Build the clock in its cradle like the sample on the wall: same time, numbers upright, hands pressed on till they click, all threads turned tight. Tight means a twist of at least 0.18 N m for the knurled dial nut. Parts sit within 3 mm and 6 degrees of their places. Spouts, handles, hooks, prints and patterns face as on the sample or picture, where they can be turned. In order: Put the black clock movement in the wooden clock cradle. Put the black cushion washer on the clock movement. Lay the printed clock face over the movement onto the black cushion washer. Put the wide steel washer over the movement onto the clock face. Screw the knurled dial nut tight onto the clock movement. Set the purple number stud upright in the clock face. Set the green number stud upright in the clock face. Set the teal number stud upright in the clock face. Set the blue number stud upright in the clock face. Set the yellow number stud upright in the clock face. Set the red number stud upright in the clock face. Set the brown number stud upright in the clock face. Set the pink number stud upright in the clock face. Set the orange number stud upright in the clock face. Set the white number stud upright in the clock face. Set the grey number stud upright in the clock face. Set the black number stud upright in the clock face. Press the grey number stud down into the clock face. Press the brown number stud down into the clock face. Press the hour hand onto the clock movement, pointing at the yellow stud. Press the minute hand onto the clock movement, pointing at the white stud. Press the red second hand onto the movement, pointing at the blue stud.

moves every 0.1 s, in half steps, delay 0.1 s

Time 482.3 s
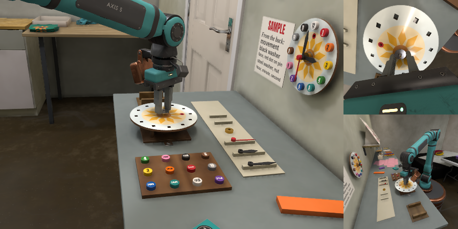C524 R498589455501600501433501426029

R499512499
R499508499
R499504499
hold
hold
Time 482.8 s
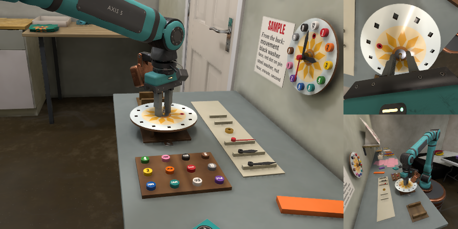C524 R498591455501600501433501426029

R499500499500500500510
R499500499500500500507
hold
hold
R499494499
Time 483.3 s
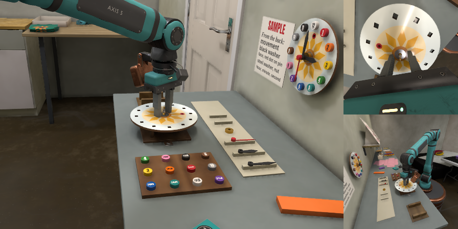C524 R498591455501600501433501426036

R499484499
R499460499
R499432499
R517420498501498499500
R548432497500496500500
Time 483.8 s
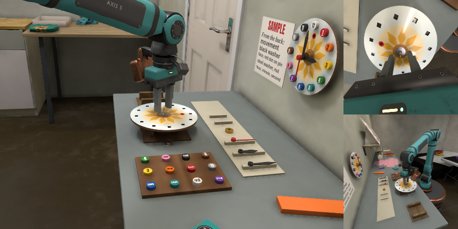C524 R498584455501600501433501426036

R585462496500494500500
R613498498499490501500
R629526499498490501500
R635542498500488500500
R635550497500488500500
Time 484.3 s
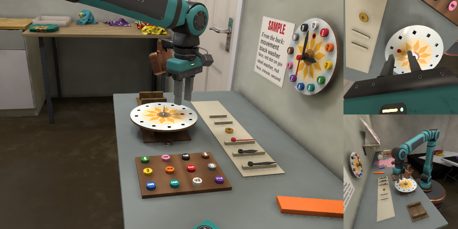C524 R517582456500600501437501422036

R634554497499488498500
R630554498499490498500
R622554499499490498500
R605550498
R584546497500494500500
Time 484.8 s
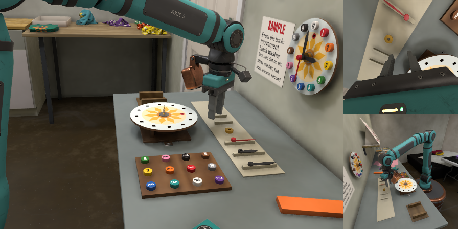C524 R541592456500600500443500418036

R559538498
R537526497500496500500
R519516499
hold
R502500499
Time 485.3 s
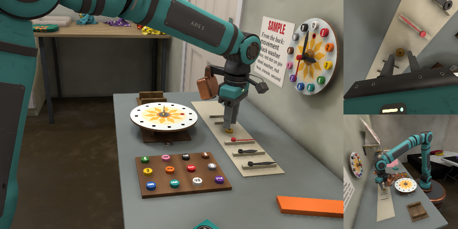C524 R549598455500600500445500417036

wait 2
R499508498
R499518498
R499526498
R499526498
R499518498
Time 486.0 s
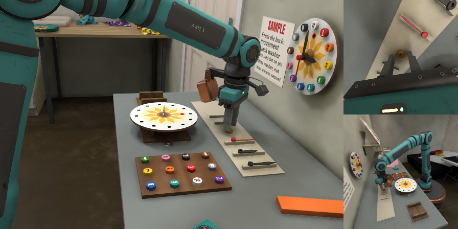C524 R549601455500600500445500417036

hold
hold
R499498498501500497480
hold
hold
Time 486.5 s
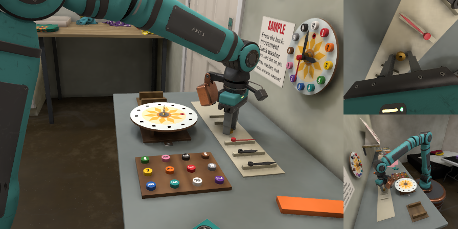C524 R549603455500600500445500417025

R499498498500500500500
hold
hold
hold
R499484498
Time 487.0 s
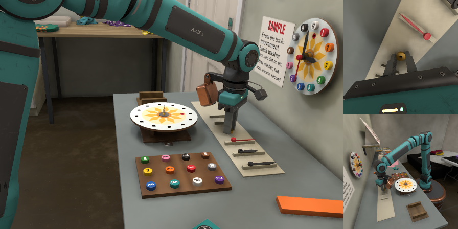C524 R549603456500600500445500417024

R492470498500496500500
R467448498500478500500
R433434496500458500500
R398426496500436500500
R374428495500422500500
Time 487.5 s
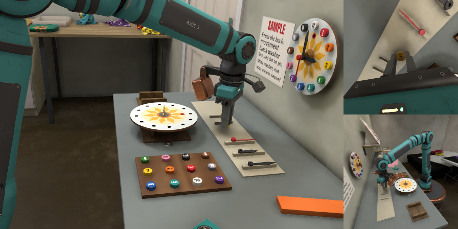C524 R542595455500600500459500409024

R359434494500412500500
R351438495500406500500
R350444495500404502500
R351450495500404502500
R366462495500414502500
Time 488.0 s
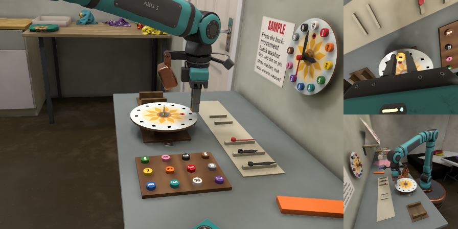C524 R516584455501600500516500401024

R383474495500426502500
R414488496500444500500
R441498496500462500500
R466502497500478500500
hold
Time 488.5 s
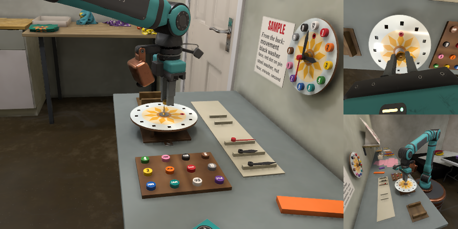C524 R500582454501600500550500414024

R492500498
hold
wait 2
R498504499
R498510499
R498520499
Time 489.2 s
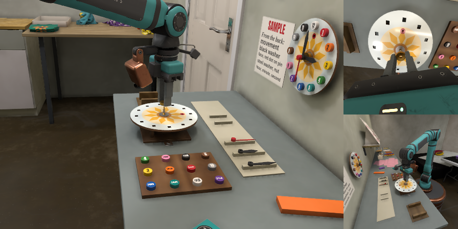C524 R499582454500600500552500415024

R498524499
R498524499
R500520500
hold
R499506497
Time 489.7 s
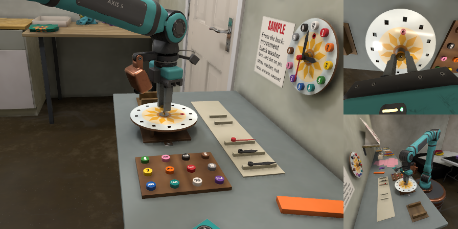C524 R499587455500600500552500415024

hold
hold
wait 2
R498500499
R498504499
R500510500
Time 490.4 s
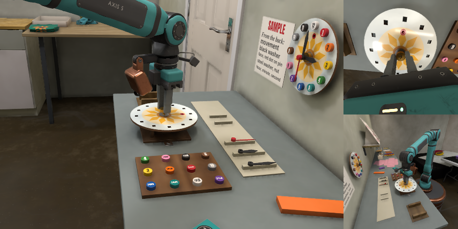C524 R499588454500600500552500415024

R500514500
R498512499
hold
R498498499
hold
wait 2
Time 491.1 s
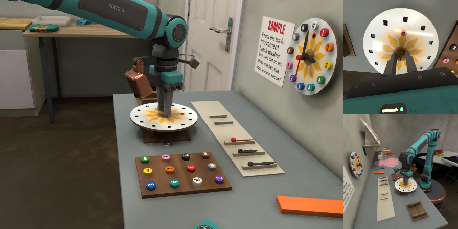C524 R499589455500600500552500415024

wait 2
R499498497500546500500
R499498497501592503500
R499498497501634503500
R499498497499652502500
R498498498500660500500
R498498498500662500500
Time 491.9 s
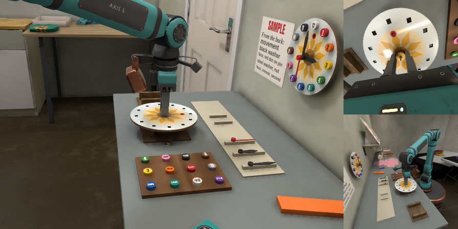C524 R499589455500600500492500400024

R498498498500664500500
R497498499500662500500
R499498498500662500500
R499500499501662501500
R498500499502662501500
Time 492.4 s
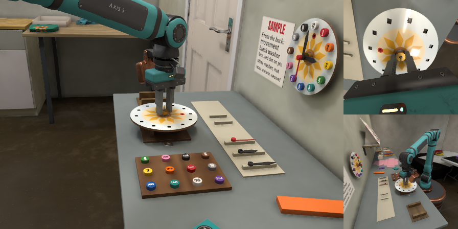C524 R499589455500600500410500457024

R498500499500662500500
R498500500500662500500
R500500498500664500500
R499500498501664502500
R499500498501664502500
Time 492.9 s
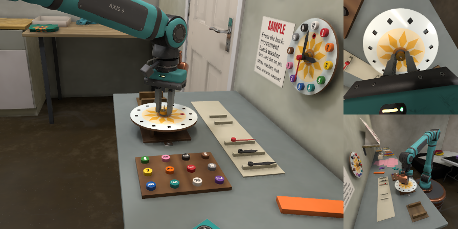C524 R499589455500600500417500556024

R499500498501662502500
R498500499499662502500
R498500499499662502500
R498500499499664502500
R498500498500664500500
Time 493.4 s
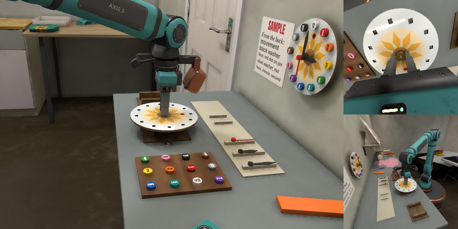C524 R499589455500600500506500600024

R500500498500664500500
R499500498500662500500
R499500498498662501500
R499500499499662501500
R498500499499664502500
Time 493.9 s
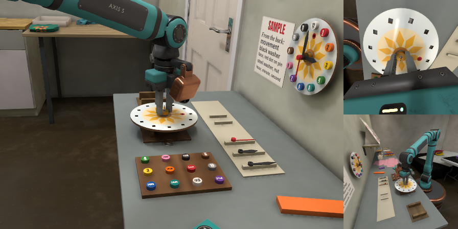C524 R499589455500600500589500545024

R499500497500664500500
R498500498500656500500
R498500498500616500500
R498500499501570502500
R497500499501532502500
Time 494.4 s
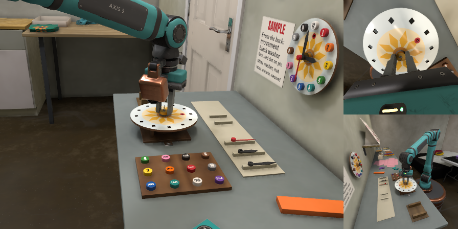C524 R499589455500600500589500454024

hold
hold
hold
hold
R499500498500500500510
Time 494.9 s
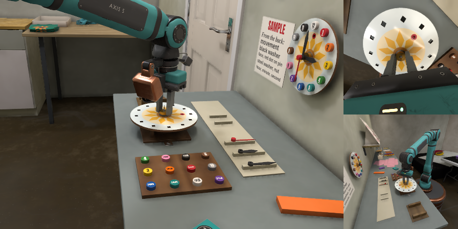C524 R499589455500600500584500446024

R499500498500500500508
hold
hold
R499498498500492500500
R499498498500454500500
R499498498500408500500
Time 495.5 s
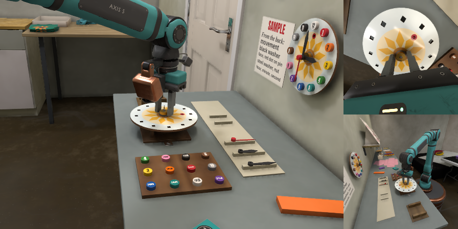C524 R499590455500600500585500447032

R499498498500368500500
R499498498502348499500
R498498499502340500500
R498498498502338500500
R498498498500336498500
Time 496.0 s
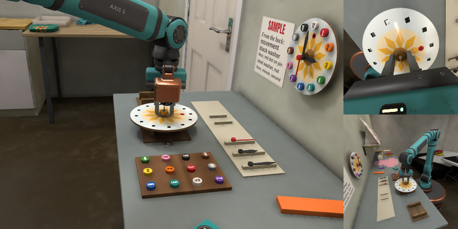C524 R499590455499600500596500526032

R499498497501336498500
R498498499501336498500
R499498499501336499500
R499498498502336499500
R499498498502336499500
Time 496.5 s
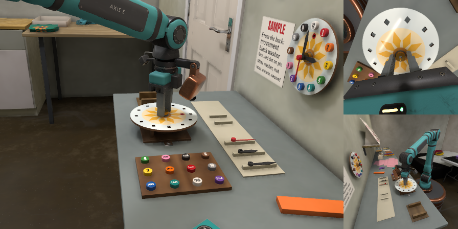C524 R499590455500600500525500597032

R498498498500336500500
R498498498500336498500
R499498498501336498500
R499498497501336498500
R500498497500336500500
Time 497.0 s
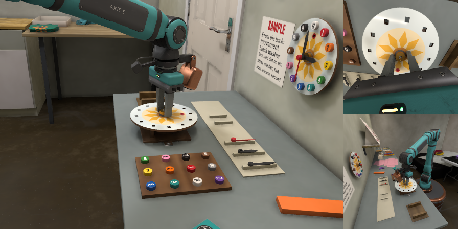C524 R499590455500600500429500570032

R499498498500336500500
R499498498500336500500
R498498499502336499500
R498496498502336500500
R498498498500336500500
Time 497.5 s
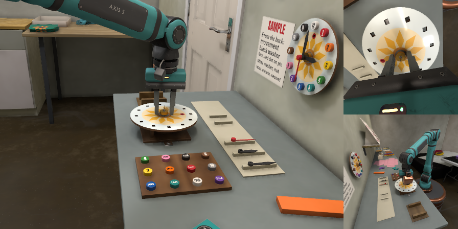C524 R499590455500600500404500473032

R499498497500336500500
R499498497500336500500
R499498499500336500500
R499498498500344500500
R499498498500384500500
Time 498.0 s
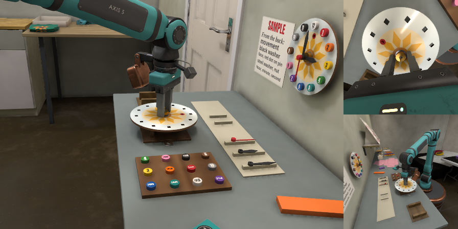C524 R499590455500600501475501403032

R500498498500430500500
R500496498500468500500
R498496500500488500484
hold
R498498500
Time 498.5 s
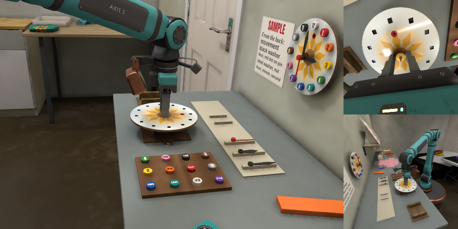C524 R499590455499600500516501401024

hold
R498498498500508500500
R498498498500548500500
R498498498500592500490
R498498498500632500500
R498498498500652500500
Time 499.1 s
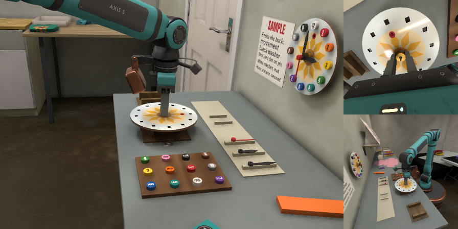C524 R499590455500600500491500400024

R498498498500660500500
R499498498500662500500
R499498498500664500500
R499498499500664500500
R498498499500664500500
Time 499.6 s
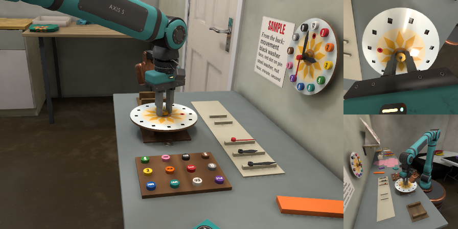C524 R499590455500600500411500455024

R498498499500664500500
R498498500500664500500
R498498500500664502500
R499498498501664502500
R499498498501664502500
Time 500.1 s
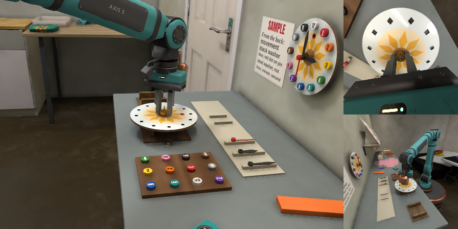C524 R499590455500600500416500555024

R499500498500664500500
R498500499500664500500
R498500499500664500500
R498500499500664500500
R498500500500664500500
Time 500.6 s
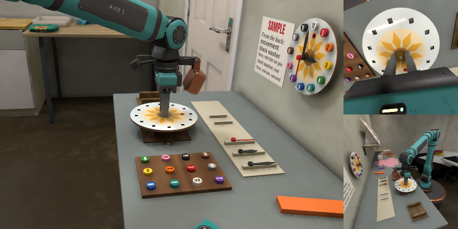C524 R499590455500600500506500600024

R500500500500664502500
R499498498501664502500
R499498498501664502500
R499498499500664500500
R498500499500662500500
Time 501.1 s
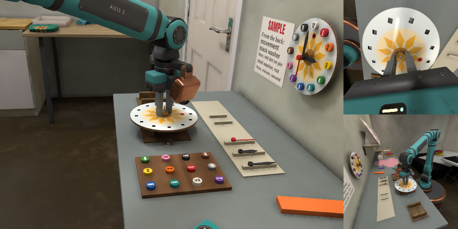C524 R499590455500600500589500545024

R498500499500662500500
R498500498500656500500
R498498498500618500500
hold
R499498498
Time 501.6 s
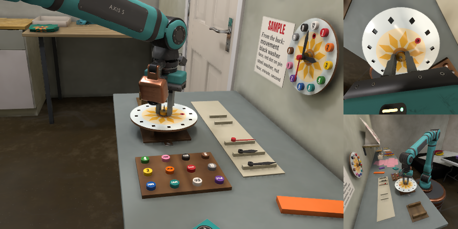C524 R499590455500600500588500453024

R499498498500512500500
hold
hold
hold
R499498498500500500510
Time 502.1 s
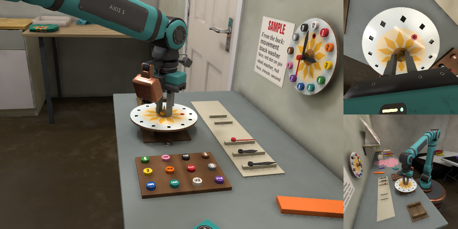C524 R499590455500600500584500446024

R499498498500500500508
hold
R499498498
R499498498500492500500
R499498498500454500500
R499498498502408499500
R499498498502368499500
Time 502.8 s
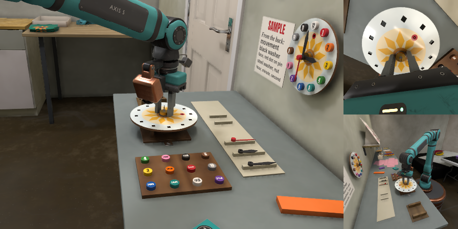C524 R499590455500600500589500454032

R499496498502348499500
R498496499500340500500
R498496498500338500500
R498498498500336498500
R499498497501336498500
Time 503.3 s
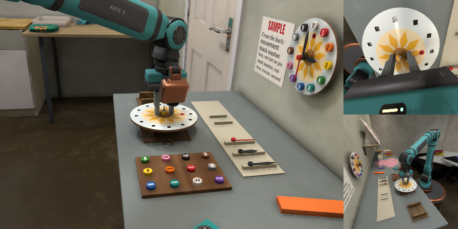C524 R499590455499600500589501546032

R498498499501336498500
R499498499501336499500
R499498498502336499500
R499496498502336499500
R500496498500336500500
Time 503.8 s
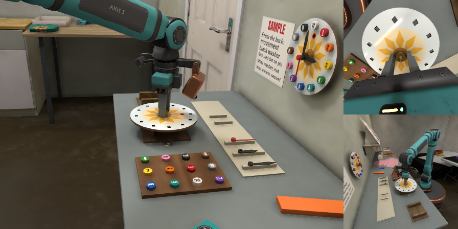C524 R499590455500600500504500600032

R498496498500336500500
R499498498500336500500
R498498499503336499500
R498498499503336500500
R499496498502336499500
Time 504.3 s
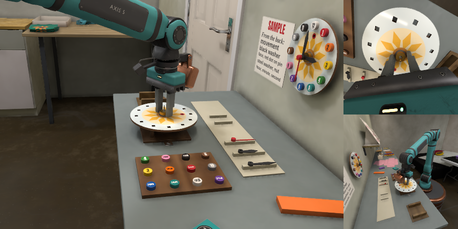C524 R499590455500600500416500554032

R499496498500336500500
R499496498500336500500
R500498498500336500500
R498498498500338500500
R499498497500338500500
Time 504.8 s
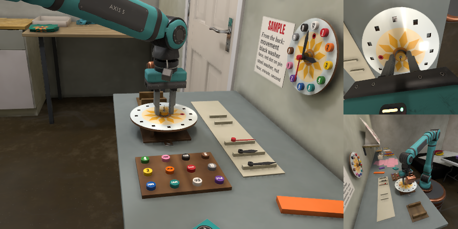C524 R499590455500600500411500454032

R498498499500336500500
R499498499500336500500
R499498498502344499500
R499496498502382499500
hold
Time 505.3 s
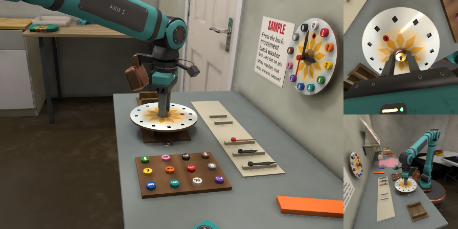C524 R499590455500600500494500400032

R498496498500468500500
R498498498500488500484
hold
hold
hold
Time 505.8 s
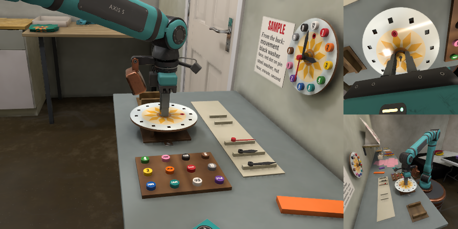C524 R499590455500600501516501401024

R498498498500508500500
R498498498500548500490
R498498498500594500500
R498498498500632502500
R500498498500652502500
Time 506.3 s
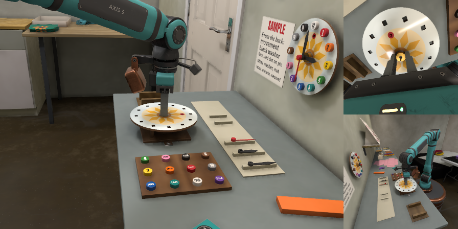C524 R499590455500600501482501402023

R500498498500658502500
R499498498498662501500
R499498498498664501500
R499500499500664500500
R498500499500664500500
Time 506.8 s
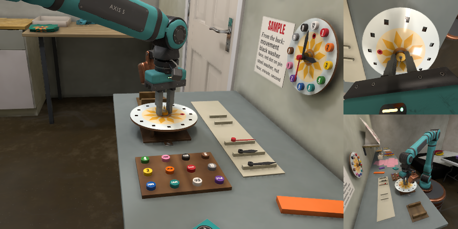C524 R499590455499600500407500465023

R498500499500664500500
R498500500500664500500
R498500498500664502500
R499500498500664500500
R499500498501664502500
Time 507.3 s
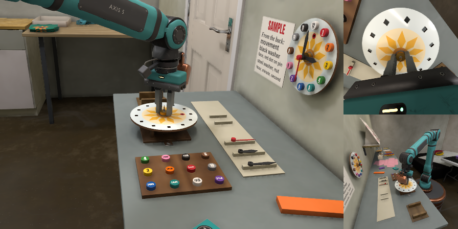C524 R499590455500600500422500563023

R499500498500664500500
R498500499500664500500
R498500499499664502500
R498500499499664502500
R498500498500664502500
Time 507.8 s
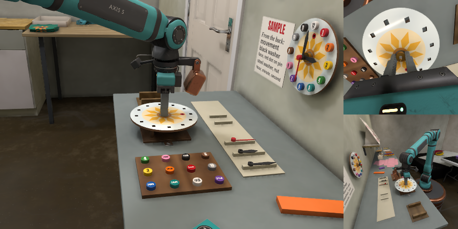C524 R499590455500600500516500599023

R500500498500664500500
R499500498500664500500
R499500498500664500500
R499500499500664500500
R498500499500664500500
